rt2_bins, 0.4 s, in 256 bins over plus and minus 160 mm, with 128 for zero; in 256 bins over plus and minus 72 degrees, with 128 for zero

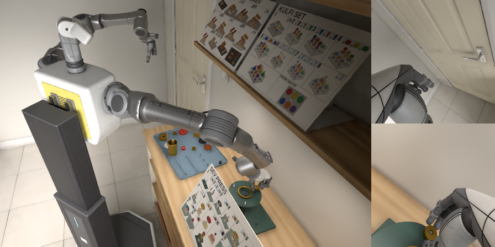R 318 -750 118, 0 0 -100, 79 -61 0, 27, tips 15 29 134, 26 73 135, 7 73 135, -11 44 71. L 661 82 488, 0 0 -100, -94 -35 0, 104, tips 9 10 133, 25 -112 135, 6 -113 135, -11 -113 131. Base. Camera -555 -843 1083, 70 40 -59, 49 -87 1

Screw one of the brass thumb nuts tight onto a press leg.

0 128 128 128 128 128 125 209 129 133 128 127 122 128 128 124 127 128 128 128 128 128 128 128 128 128 0 128 128 128 128 128 128 128 128 128 128 128 128 128 128 128
